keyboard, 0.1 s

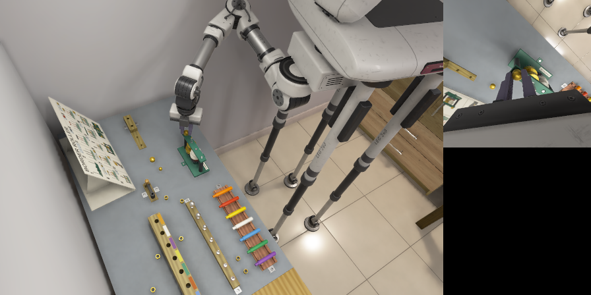R -47 937 752, 0 100 0, 99 0 -15, 19. Base. Camera 1056, 8 81 59, 100 -10 0

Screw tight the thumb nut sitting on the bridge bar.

> z15
